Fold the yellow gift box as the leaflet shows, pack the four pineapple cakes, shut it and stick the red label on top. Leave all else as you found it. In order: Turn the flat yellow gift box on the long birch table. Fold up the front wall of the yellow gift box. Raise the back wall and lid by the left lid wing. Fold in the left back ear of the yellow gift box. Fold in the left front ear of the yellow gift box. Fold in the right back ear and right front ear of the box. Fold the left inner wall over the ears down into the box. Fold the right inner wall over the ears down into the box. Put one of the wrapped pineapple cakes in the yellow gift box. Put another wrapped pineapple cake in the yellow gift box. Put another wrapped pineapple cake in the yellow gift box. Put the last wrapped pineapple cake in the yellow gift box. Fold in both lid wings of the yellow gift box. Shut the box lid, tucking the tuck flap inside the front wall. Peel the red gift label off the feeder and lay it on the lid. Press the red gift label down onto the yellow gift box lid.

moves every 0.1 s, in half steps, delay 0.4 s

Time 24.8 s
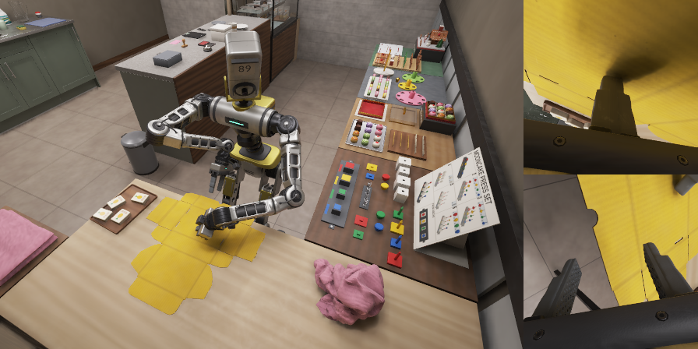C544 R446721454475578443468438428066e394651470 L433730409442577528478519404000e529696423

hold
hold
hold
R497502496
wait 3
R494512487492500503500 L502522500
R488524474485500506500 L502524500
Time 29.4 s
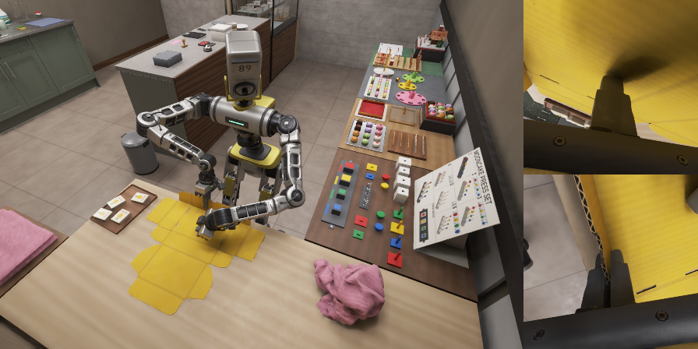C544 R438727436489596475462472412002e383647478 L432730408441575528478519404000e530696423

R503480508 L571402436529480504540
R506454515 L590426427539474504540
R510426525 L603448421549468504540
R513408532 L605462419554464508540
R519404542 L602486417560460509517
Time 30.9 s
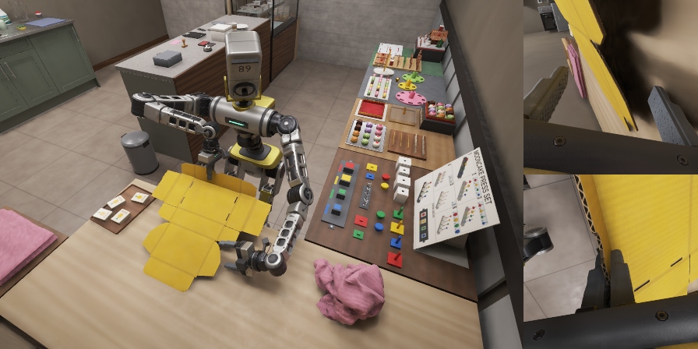C544 R444698451489596476461473412002e383629485 L461719375414535536518589457084e537692421

R500590500
R500572500 L500500500
R500550502502500500540
R500524502502500500540e503508495
R500508500500500500523
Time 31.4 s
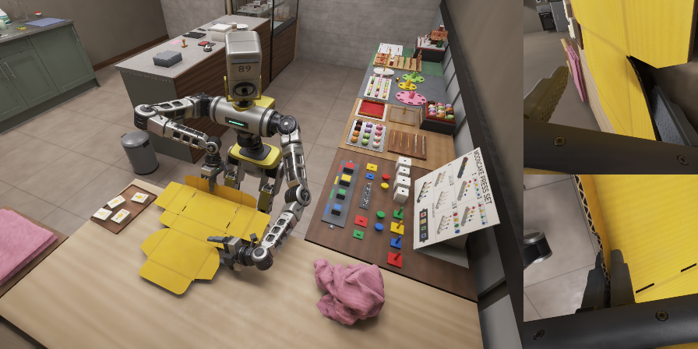C544 R444715451489596476461473412002e383639480 L453720379414536536519588457085e535695422

hold
R500494502
R504472512
R509444519500502500500
R509420519496514499500
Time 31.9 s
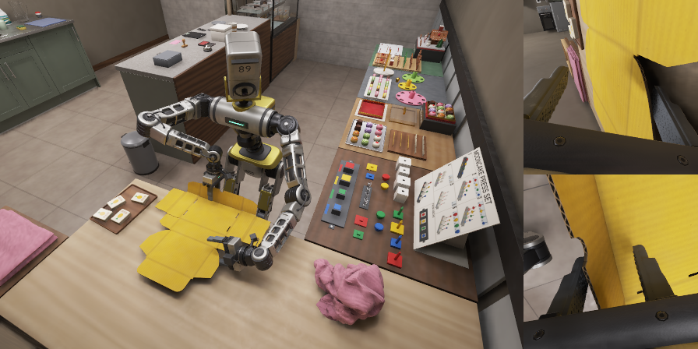C544 R444727451490596476461474412046e385646477 L453720379414536536518588457085e535695422

R506414513489532496540
R501440496484556486540
R497472478478576477540e493492507
R493490469476584474521e494506501
R491494469476586474500e496508499
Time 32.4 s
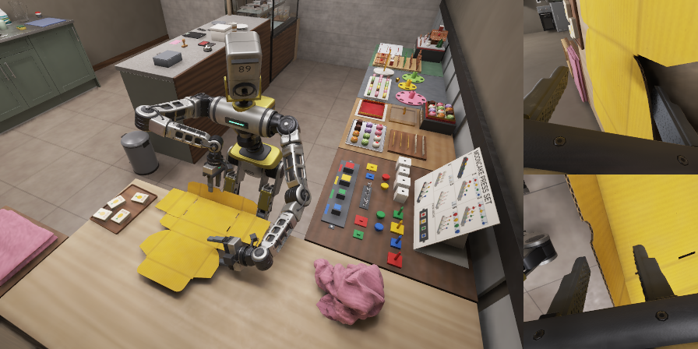C544 R446716454489596475457473414046e384640479 L453720379414536536518588457085e535695422

R493496469475586472500
R493504467475584472500
R491532459474578474500
R489566453476570477500
R489592453479554481500e515568477
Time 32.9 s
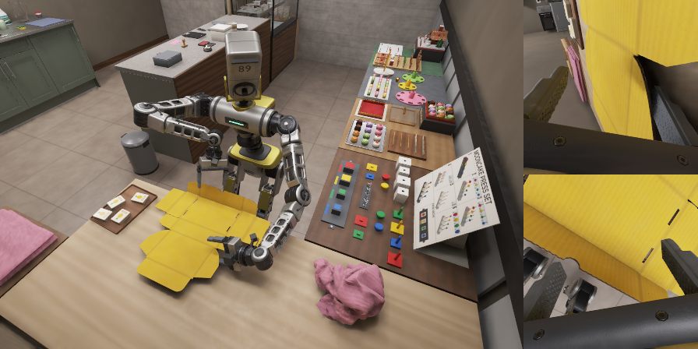C544 R444707448486592463407475473100e383637480 L453720379414536536518588457085e535695422

R489598459482536487500
R494578475489518494500
R496552490
R498538498500500498500
R500536500
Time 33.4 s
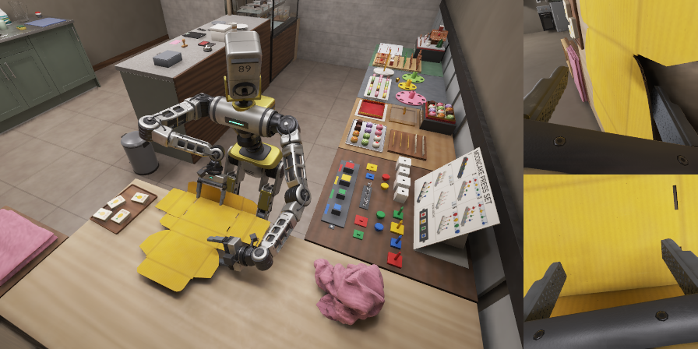C544 R442722437479587455407497536100e386650476 L453720379414536536519588457085e535695422

R498534500
hold
hold
R498534500 L492502501483502507460
L489504506468502515460
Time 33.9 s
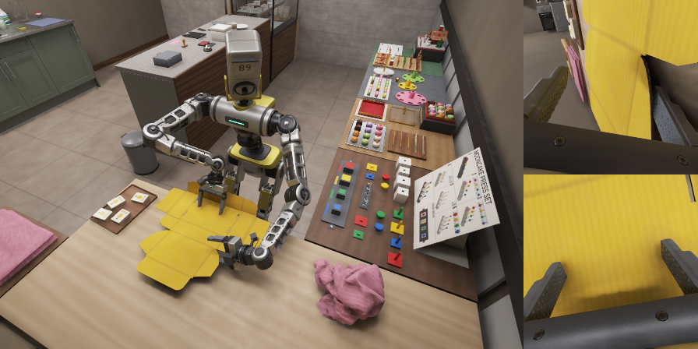C544 R441731434478585451409500540100e387659475 L453720380414536536518588457085e535694422

L490502504476500512460
L494498501489500506460
L499484506482504513460
L505468517468510527460
L511456531452518542500
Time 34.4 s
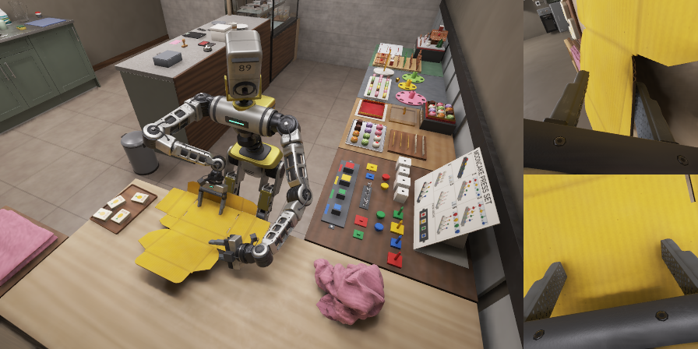C544 R441731434478584451409500540100e387659475 L452721381412535531513582445045e537697424

L513452544441526552481
L519456556434534555500
L522464563430540554500
L525474569427546548500
L525486571426548542500
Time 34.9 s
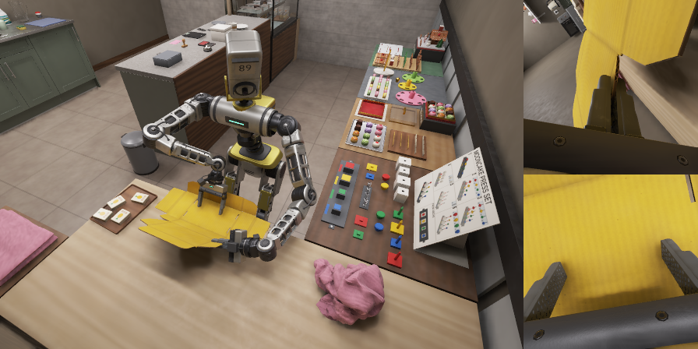C544 R441731434478584451409500540100e387659475 L454714385408523530491563423003e543701428

L525498571422550535500
L525508569423546526500
L522514561428534521500
L517520554438520520500
L513520543455498525500e554520544
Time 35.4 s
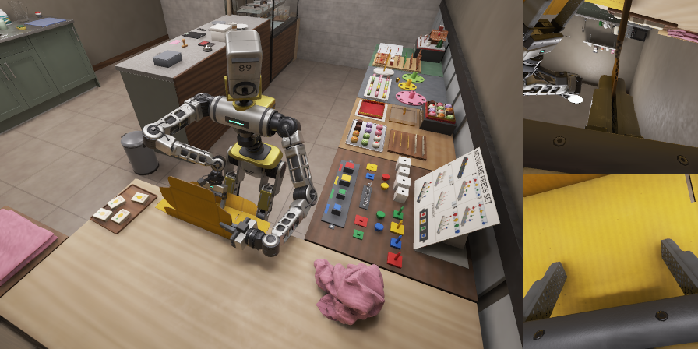C544 R441731434478584451409500541100e387659475 L461707402416513553446492417002e545706433

L507516531474482530500
L503510522491474530500
L498502511506472525500
L485486484537474502500
L473470456568478479524
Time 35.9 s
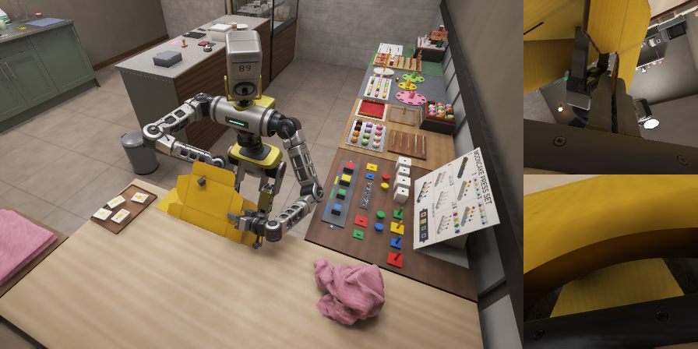C544 R441731434479585451408500540100e387659475 L467712414419527553443441443002e554708439

L465470431587486464500
L469480418587494460500
L496494410556498471500
L527506401522496486540
L538522393502488489519
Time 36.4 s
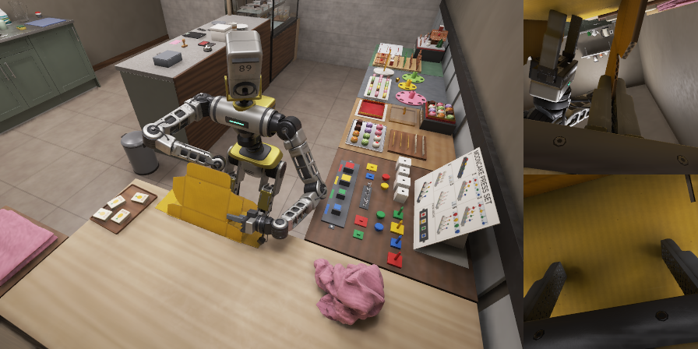C544 R441731435479585451408500539100e387659475 L466709411408513537461455419002e559712447

L529532390494480485500
L503546406494478485500
L481558432496480488500
L469566470499488492500
L470562503
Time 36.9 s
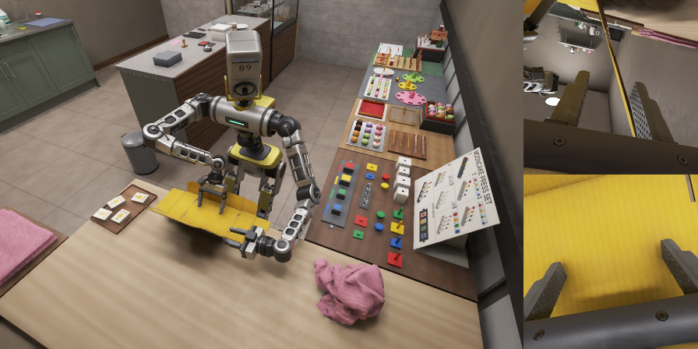C544 R441731435479585451408500539100e387659475 L468709384408517536463500407044e548703431

L482540511
L492516503
hold
hold
hold
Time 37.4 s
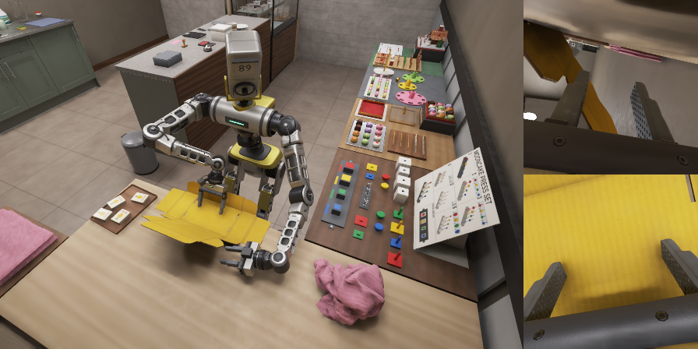C544 R441731435479585451408500539100e387659475 L463723375406524526474500404044e540701427

hold
L499504494
L499506492
L499506494
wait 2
L509502517500502500506
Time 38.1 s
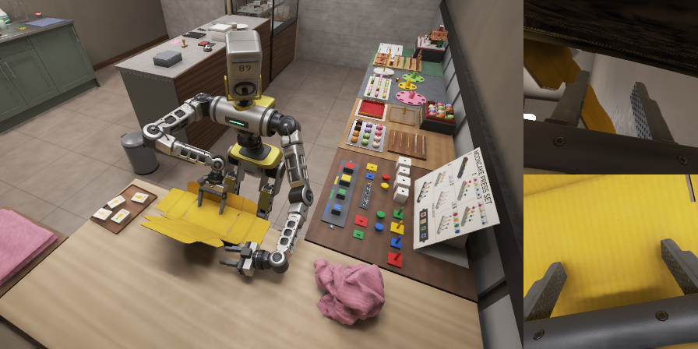C544 R441731435479585451408500540100e387659475 L463724375406524525474500403044e540702428

L516498536500506500500
L519496546500508500500
L517496544502508500514
L508496539502508500500
L497492533500510500500
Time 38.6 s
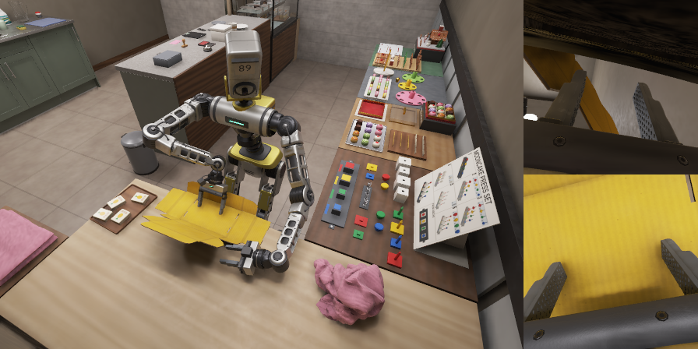C544 R441731435479585451408500540100e387659475 L464724378407525526473500404050e541703429

L491488530500512502500
L488488526502512502510
L477490518502510500500
L465494510
L460496504500502500500
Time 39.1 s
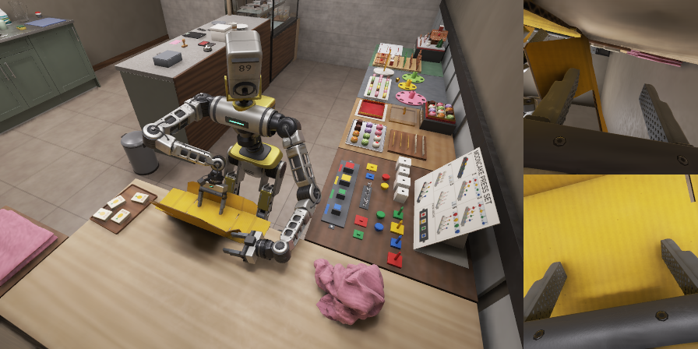C544 R441731435479585451408500540100e387659475 L467721389409525533465499406064e549706434

L462500502500502500500e480498491
L465506497e480496489
L470512491
L474516488
L476518492502500500467
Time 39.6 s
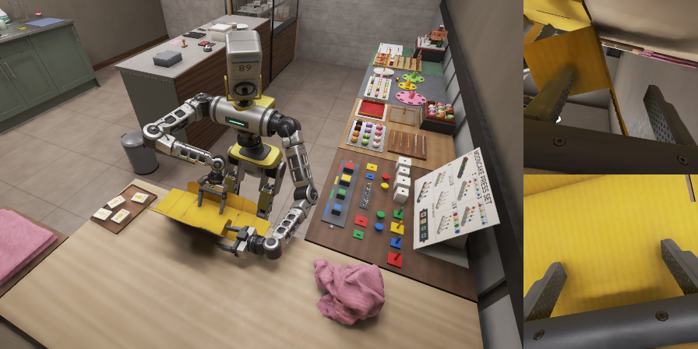C544 R441731435479585451408500540100e387659475 L459719393411525539460500408074e546706433

L489514506
L501510520500500502460
L510508527501498504466
L511510529
L510516525500498502500
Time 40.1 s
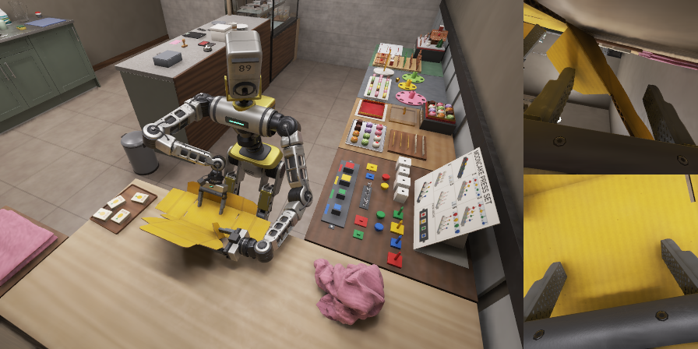C544 R441731435479585451408500540100e387659475 L452721392412524540459500409057e540705431

L507522521
L502524514
L498522502500496498535
L494516489
L501508480
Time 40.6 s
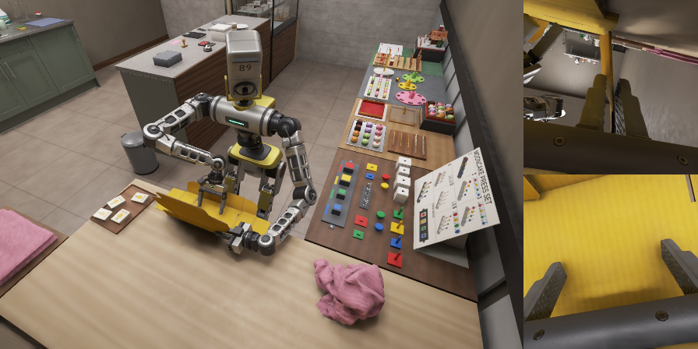C544 R441731434479584451408500540100e387659475 L456720401411520541458500409011e545709436

L541498463498500498500
L586494454498500498525
L611490472500500498500
L609488499499500496500
L586488517
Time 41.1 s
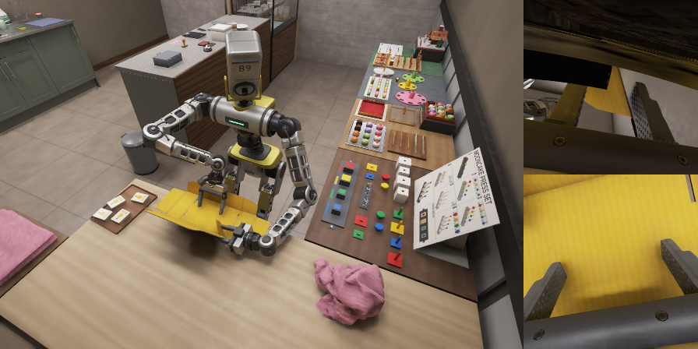C544 R441731434479585451408500540100e387659475 L457722400411520540459500409045e546710437

L556492519499500496500
L526498512
L508500501
hold
hold
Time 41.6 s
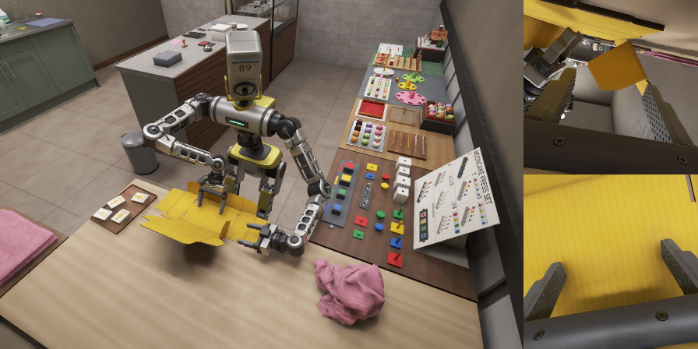C544 R441731434479585451408500540100e387659475 L482719398411523539459500409070e561705440

L510504523
L525506553
L539506583
L547506602
L548506608
L545506606e565474593
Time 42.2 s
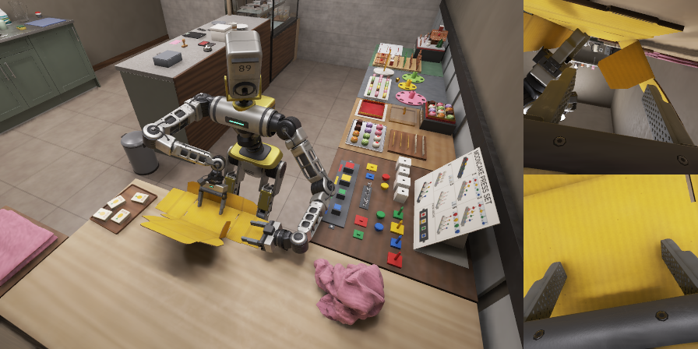C544 R441731434479585451408500540100e387659475 L485718399411524539459500409070e567704443

L545506606e549484606
L546510610
L516522601
L474536581
L446522517
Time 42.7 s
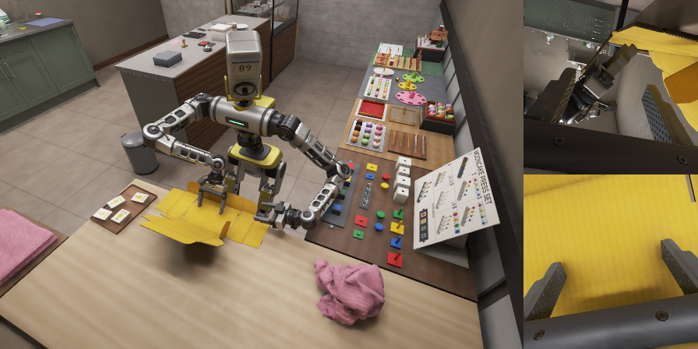C544 R441731434479585451408500540100e387659475 L497719427411525539460500409070e587698464

L437494449
L446484430
L462488451
L469494470
L472496474500498500500
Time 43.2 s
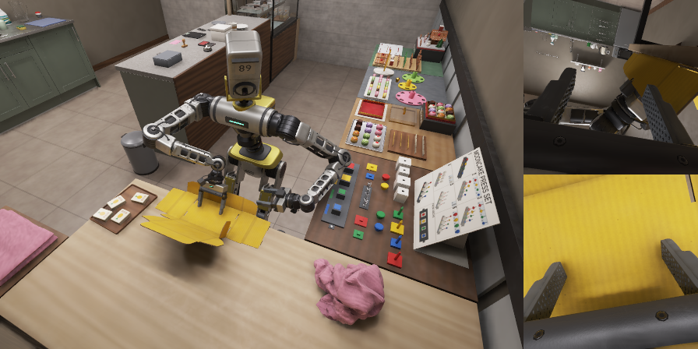C544 R441731434479584451408500540100e387659475 L497724449411524539459500409070e590698481

L471496484
L468496501
L465494512
L468496513
L474502516
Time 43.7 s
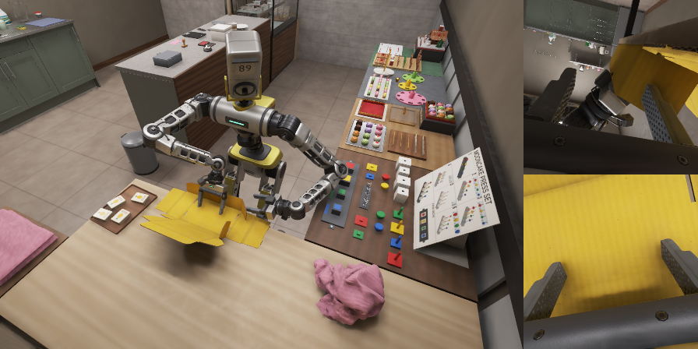C544 R441731434479585451408500540100e387659475 L487721438412524540459500409070e584703467

L481506521
L488510524
L490512524500500500468
L487512508
L484510490502502502460
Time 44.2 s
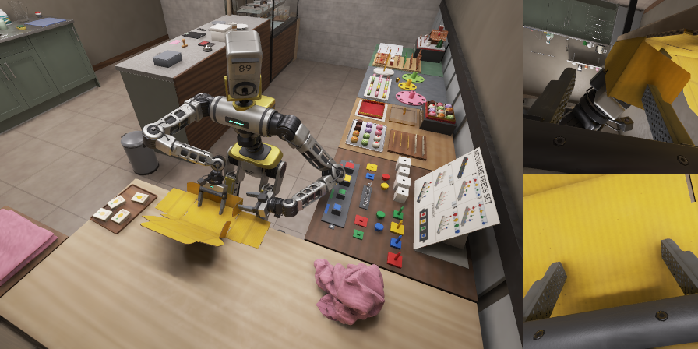C544 R441731434479585451408500540100e387659475 L478719440411524539460500408070e581705466

L486506476502502502470
L485510472502500502500
L485524472504500499500
L486528474
L489530482
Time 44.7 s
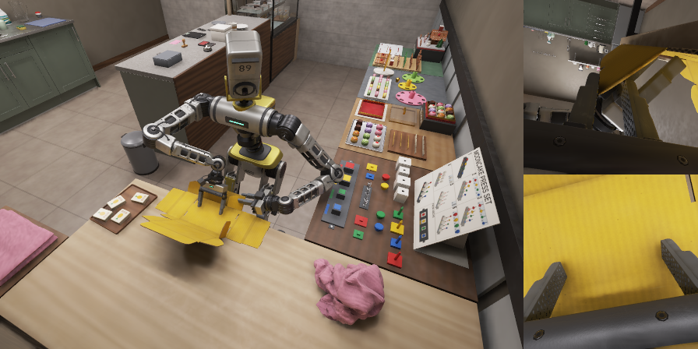C544 R441731434479584451408500540100e387659475 L475721444411523539459499409020e580707467

L495518495503502495535
L500512502
L509504507
L541500493
L573494472502500500540
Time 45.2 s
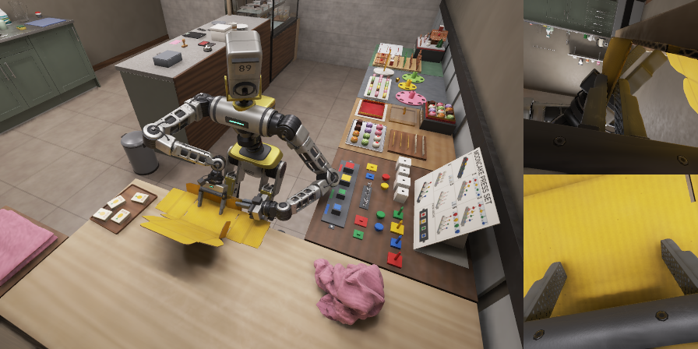C544 R441731434479585451408500540100e387659475 L472721438410520539460498408010e575710464

L575478450502500500540
L552458435500500500530
L511444427
L473440429
L438454441500500502500
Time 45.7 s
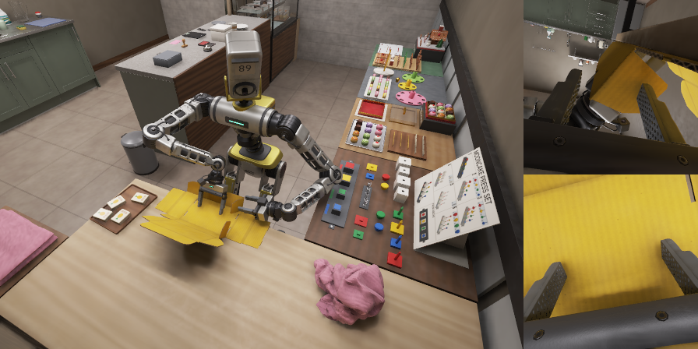C544 R441731434479585451408500540100e387659475 L478722438410521539460500408059e580707466

L414472457499500506500
L418488470
L438496481499500504500
L464500490
hold
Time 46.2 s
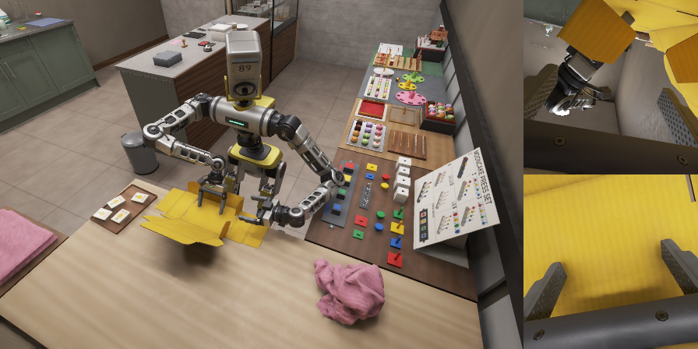C544 R441731434479585451408500540100e387659475 L481708420410520539460499409104e576704453

hold
hold
L492516501502498500500
R496530501506502497460 L485528504
R486508498512502496460 L486530504
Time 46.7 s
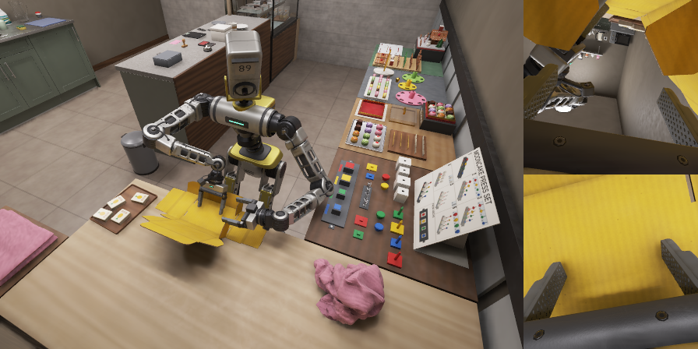C544 R441731434479585451408500540100e387659475 L467706416410518540459497409104e565708446

R471480498519500491460e467470523 L494524499500500500491e497506505
R449438498518498483460e434446555 L500518500e497506507
R436408508514498471460e411438589 L503520504500500498476
R427416522506498459476e393454630 L503522504
R422436531494496448500e395488665 L502520502498500498484
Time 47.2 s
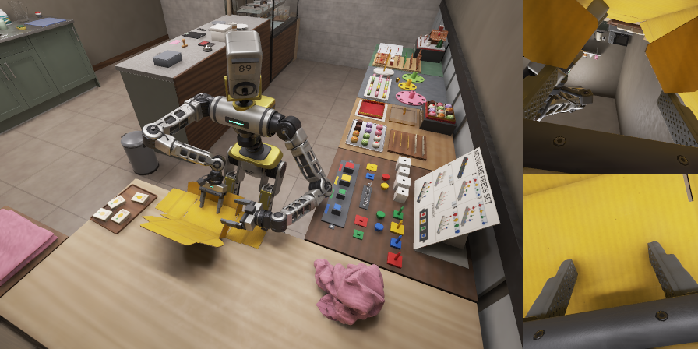C544 R441731435479586453408500540060e386658475 L465710418410517539460497408104e564710448

R413460526489494443500 L501526504
R403480515489494441500 L501524504498500498484
R396504496489494441500 L501530504
R395520478487494445500e489562585 L502526502
R406536458487494454500e500562524 L503532504501500494487
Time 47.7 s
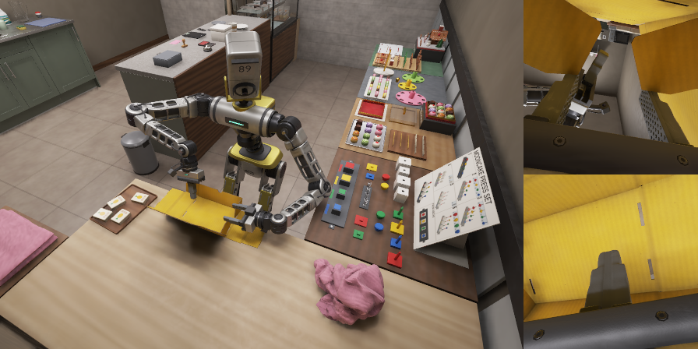C544 R424712438508591460411524538000e363648503 L466712418409516539460495408061e564711449

R434548431490494465500e508564464 L503538504
R468546416492496477500e515554429 L501536504503500493488
R496540424496498488500 L503542504509500491500
R508524446 L502536502511500490497
R516524475 L502536502
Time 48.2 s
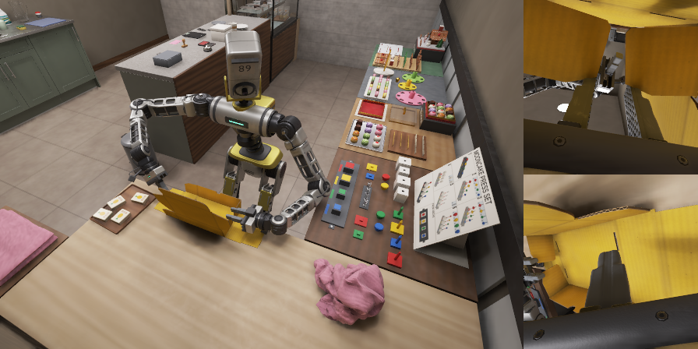C544 R398713436552571452433569529000e355662532 L466715418409515538460493408029e564712450

hold
hold
R526530508
R537534516
R548536537503500504500
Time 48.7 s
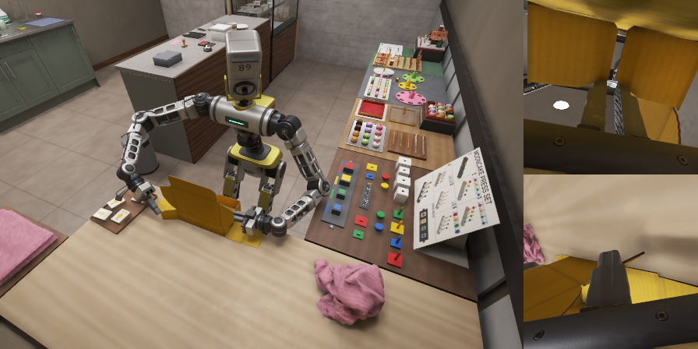C544 R392718420560562449441577525000e358670518 L466717419409515539460498408010e563712451

R559538553501502504500
R574540559501502504500
R579540550501502506500
R584540533503500506500e498488500
R581540515505498507500e500484474
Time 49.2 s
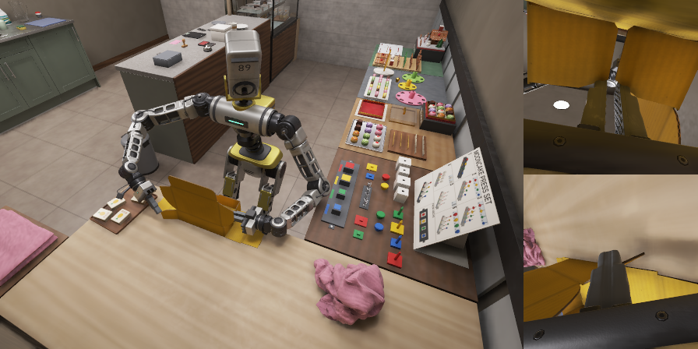C544 R392718423557561445441577525000e357669523 L466717419409515539460498408010e563712451

R572540495508498511500 L494532501
R563540478508500513500
R551540462510500515500
R546538456512498514500
R542538457512498510500
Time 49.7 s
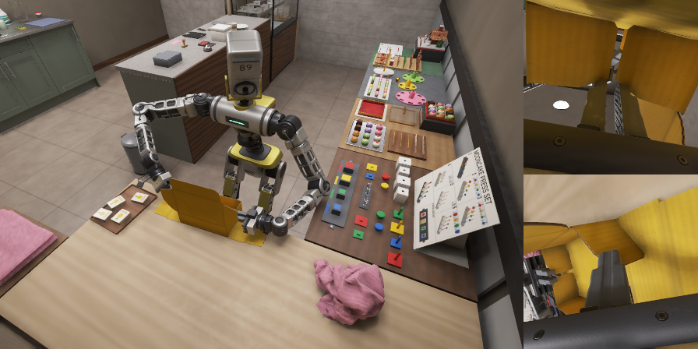C544 R406719434552561440440576525000e355665531 L467717419409515538461497408010e564712451

R535536464509498509500
R527536479
R521536493509496503500
R514532512518490501500
R509524531531480501500
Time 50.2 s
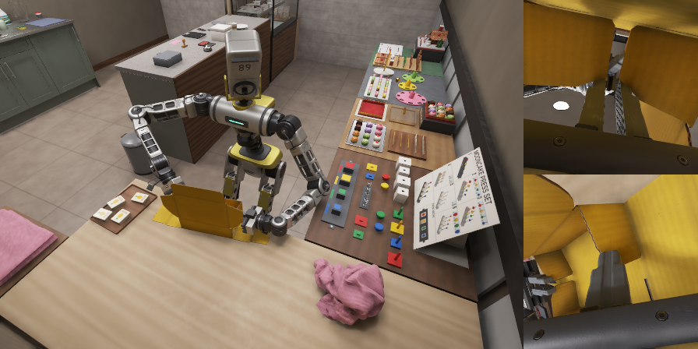C544 R418719426545567441433569527000e357662517 L466717419409515538461497408012e564712451

R500508563541470502500
R485476583542466497500
R471448596529472489500e483476557
R464448603518478483500e481484584
R461476613519476479500e487504583
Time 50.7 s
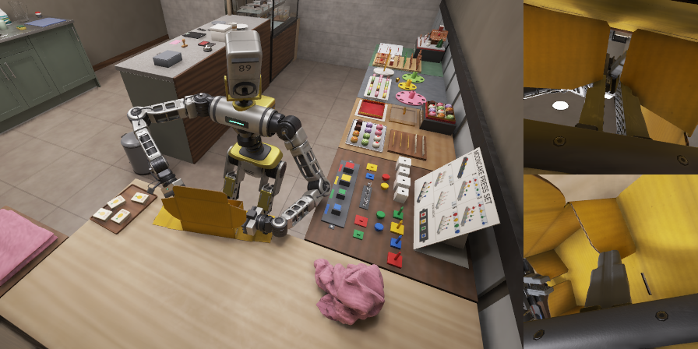C544 R419721427548574452430565530000e358661513 L466718418409515538461497408012e564712451

R466508619525470476500e493516570
R483530620526470476500e498514549
R503540611523474482500
R529544568508492499500
R546542519492510513500
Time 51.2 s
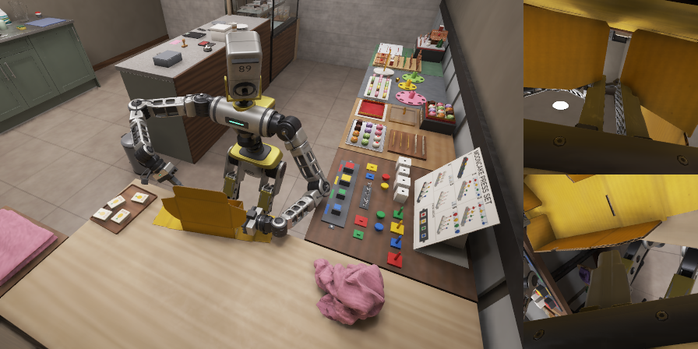C544 R412712452564575484430565529000e355658528 L466718418409515538461497408012e564712451

R535526480485518519500
R512512460485520519500
R492504453485520519500
R484502452485518519500
R484502450484516517500
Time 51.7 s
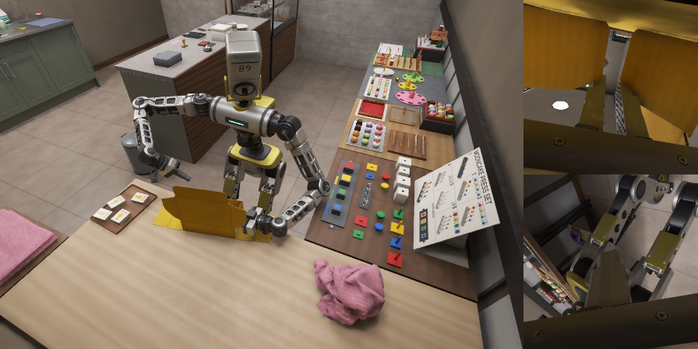C544 R415722473570571499432568528000e355661539 L466718418409515538461497408012e564712451

R490502447488512514500
R497502446495506509500
R508502446501500506500
R520504450509496503500
R532504457513494504500e513492417
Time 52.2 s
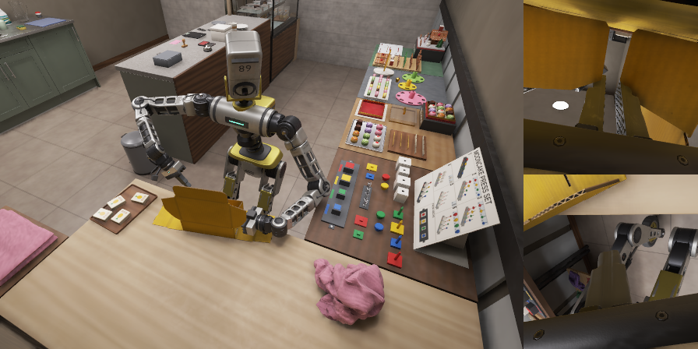C544 R414723462556580477426560531000e355660537 L466718418409515538461497408012e564712451

R542504471515494508500
R548504484516494510500
R554502497514494510500
R561502504511496508500
R552502506507498507500
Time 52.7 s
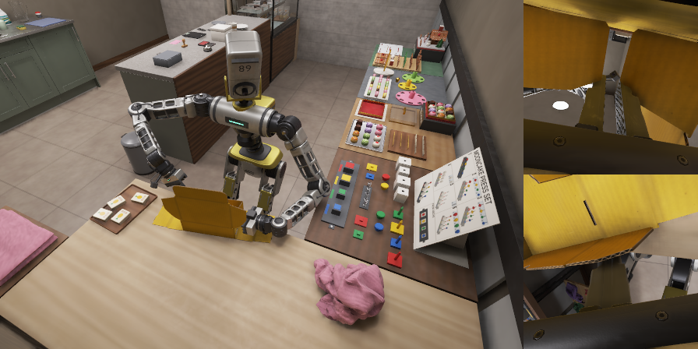C544 R417723450551583478423556532000e356660521 L466718418409515538461497408012e564712451

R541502504503498504500
R528502498
R513502490497500494500
R486494476488502488500
R458480462477508483500
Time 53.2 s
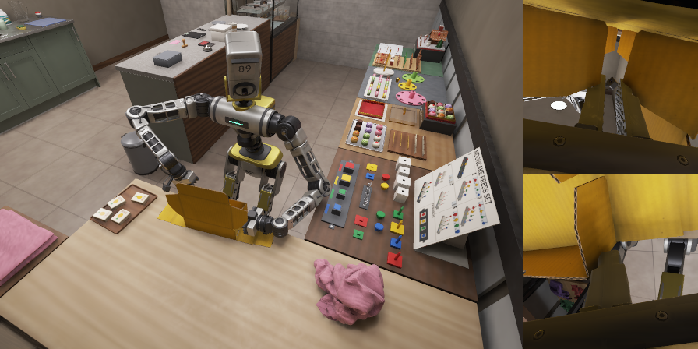C544 R428723449543590492417543536000e361656507 L467718417408515537462497407013e564712451

R424454468468512477500e468504594
R401438489466514475500
R392466531471514480500
R395506565478512487500
R404538584484508490500
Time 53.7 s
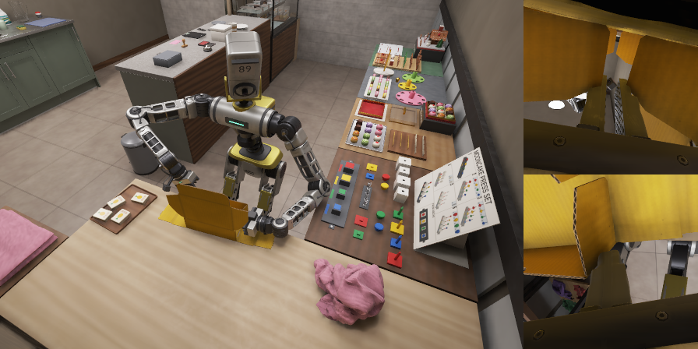C544 R427722447546588487419547535000e359657510 L467718417408515536463499407011e564713452

R413554587489506494500
R415562586491506497500
R418560584491506497500
R434550567493504497500
R453534546496502499500
